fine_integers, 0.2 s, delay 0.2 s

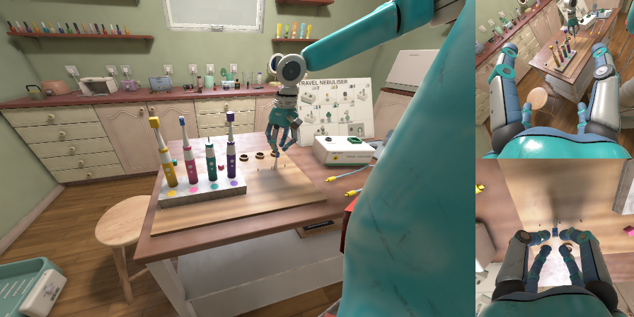R 330 -493 105, -1 0 -100, 100 4 -1, 24, tips 0 -18 123, 19 0 123, 0 19 123, -18 0 123. L 398 173 420, 14 -91 -40, -86 -31 40, 126, tips 0 73 123, 73 0 123, 0 -73 123, -73 0 123. Base. Head -49 33. Camera 134 -67 349, 55 -63 -55, -75 -66 0
33020,-49309,10467,-21783,-22621,115,2363,0,-1839,12311,1867,0,12296,0,1864,12350,-1820,0,12293,39795,17288,41987,18380,-9671,8144,12610,0,7273,12311,7281,0,12307,0,-7281,12307,-7281,0,12307,0,0,0,-8538,5770

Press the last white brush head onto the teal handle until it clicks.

33016,-49147,7528,-21725,-22560,-27,2397,0,-1863,12320,1902,0,12309,0,1897,12362,-1853,0,12306,39810,17290,41982,18377,-9675,8151,12610,0,7274,12311,7282,0,12307,0,-7282,12307,-7282,0,12307,3,0,-4,-8510,5759
